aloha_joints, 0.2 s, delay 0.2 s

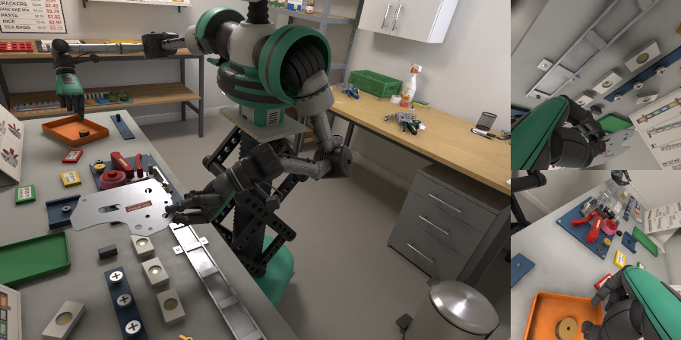R joints 62 58 -55 70 109 -87 -84, 502 -344 85, 0 -1 -100, 0 100 -1, 13, tips 15 27 124, 15 66 126, 6 43 74, -10 40 66, -21 39 59. L joints -23 16 30 134 55 -60 164, 431 349 127, 98 -16 9, -6 19 98, 0, tips 15 -42 124, 22 -53 125, 6 -53 125, -10 -43 56, -22 -42 51. Torso joints 303. Base. Camera 598 837 537, -52 -69 -51, -83 55 10
[-0.405, 0.287, 0.532, 2.336, 0.954, -1.051, 2.868, 0.00, 0.015, -0.042, 0.124, 0.022, -0.053, 0.125, 0.006, -0.053, 0.125, -0.010, -0.043, 0.056, -0.022, -0.042, 0.051, 1.079, 1.013, -0.960, 1.219, 1.896, -1.512, -1.474, 0.14, 0.015, 0.027, 0.124, 0.015, 0.066, 0.126, 0.006, 0.043, 0.074, -0.010, 0.040, 0.066, -0.021, 0.039, 0.059, 0.303, 0.000, 0.000, 0.000]

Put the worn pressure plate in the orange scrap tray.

[-0.405, 0.286, 0.532, 2.337, 0.956, -1.050, 2.867, 0.00, 0.024, -0.086, 0.095, 0.019, -0.034, 0.115, 0.004, -0.031, 0.112, -0.010, -0.044, 0.056, -0.022, -0.042, 0.051, 1.076, 1.002, -1.015, 1.505, 1.875, -1.387, -1.230, 0.09, 0.015, 0.030, 0.124, 0.015, 0.063, 0.126, 0.006, 0.044, 0.075, -0.010, 0.040, 0.066, -0.021, 0.039, 0.060, 0.303, 0.000, 0.000, 0.000]
